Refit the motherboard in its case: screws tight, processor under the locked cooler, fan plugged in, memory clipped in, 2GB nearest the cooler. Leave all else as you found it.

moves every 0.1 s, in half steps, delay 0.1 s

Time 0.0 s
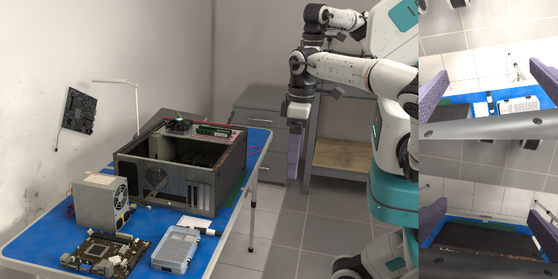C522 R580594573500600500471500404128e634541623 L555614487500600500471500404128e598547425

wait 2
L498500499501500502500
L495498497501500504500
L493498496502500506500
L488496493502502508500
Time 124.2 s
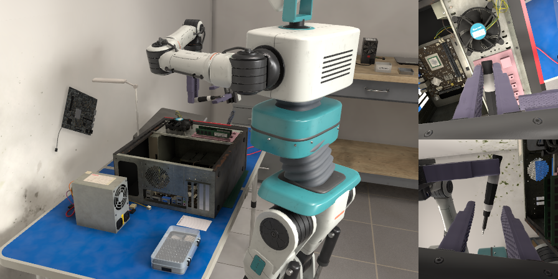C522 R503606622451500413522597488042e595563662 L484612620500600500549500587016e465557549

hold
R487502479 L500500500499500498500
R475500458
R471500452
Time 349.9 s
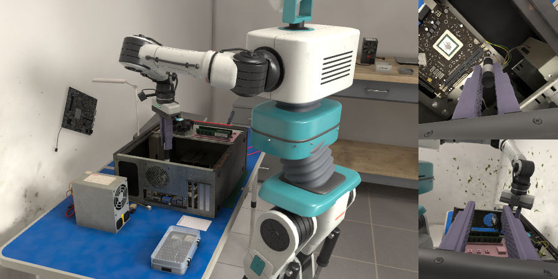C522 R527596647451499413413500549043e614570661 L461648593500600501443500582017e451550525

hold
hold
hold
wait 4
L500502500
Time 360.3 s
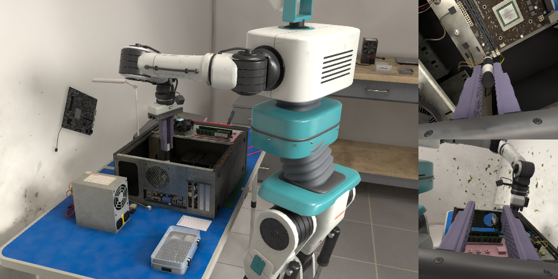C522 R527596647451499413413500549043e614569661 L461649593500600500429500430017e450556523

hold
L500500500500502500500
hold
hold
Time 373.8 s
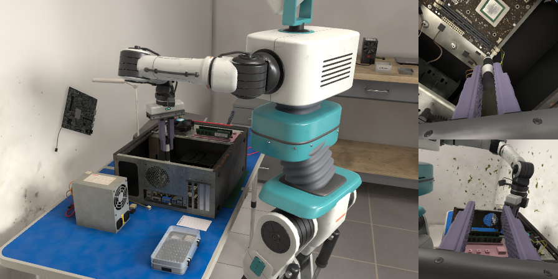C522 R527596647451499413413500549043e615571661 L461649593501600501412501452017e449557522

hold
hold
L498496501
L501490502499492502500e502488508
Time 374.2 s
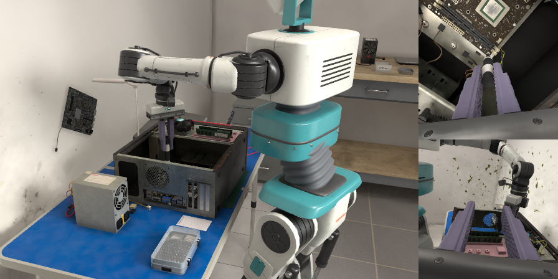C522 R527596647451499413413500549043e615571661 L461649593501600501412501452017e449557522

Re498494501 L501490502498454501500e502486506
L501496502500416500500e501494504
L501500502500398500500
L501498502500396500500
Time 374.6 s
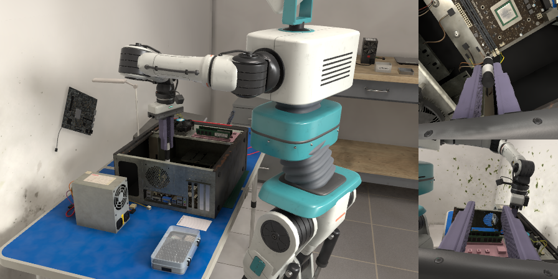C522 R527596647451499413413500549043e614570661 L461648593500600500440500420017e450556523

L501500498502396499500e500494500
L502500499502394499500
L499498502499394498500
L499498502499394498500
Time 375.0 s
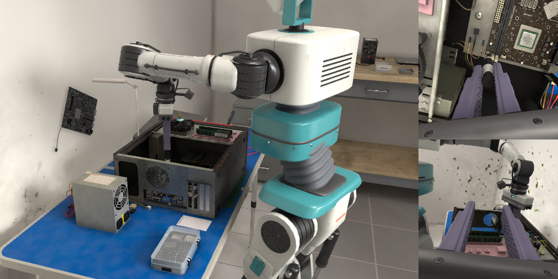C522 R527596647451499413413500549043e614570661 L462648593500600501516501401017e450555523

L500500500500394500500
L500500500500396500500e501492502
L498500501500396500500
L499500502500394500500
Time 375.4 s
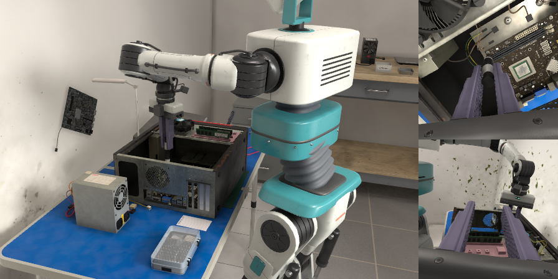C522 R527596647451499413413500549043e614570661 L461648594500600500582500443017e450554524

L500502500500394500500
L500500500500396500500e502488499
L500498500500396500500
L502498499500394500500
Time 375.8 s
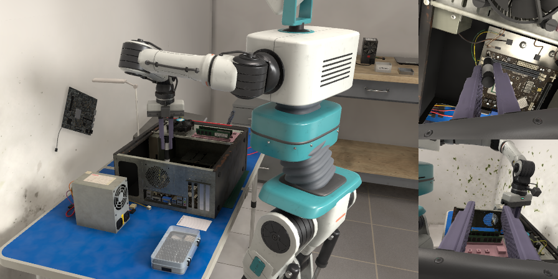C522 R527596647451500413413500549043e614571661 L461648594500600500598500520017e450553524

L500498500500394500500
L500500500500396500500
L500500500500396500500
L499500498500394500500
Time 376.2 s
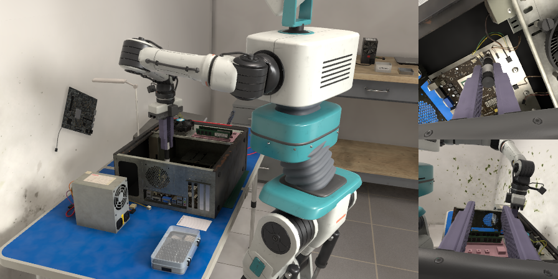C522 R527596647451499413413500549043e615571661 L461648594500600501554500584017e451552525

L498500499499394498500e502490506
L498500499499402498500
L500500500500440500500
L502500499500480500500
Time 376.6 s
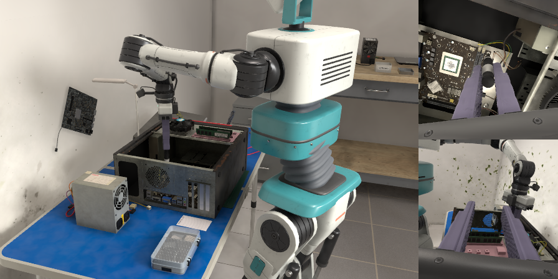C522 R527596647451499413413500549043e614570661 L461648593500600500483500599017e451550525

hold
L500500500500500500500
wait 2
L500502500
L498504501
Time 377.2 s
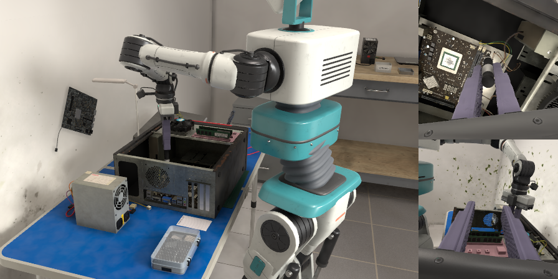C522 R527596647451499413413500549043e614570661 L461648594500600501480500598017e451550525

L498504501
L500504500
L500504500
L500504500500508500500
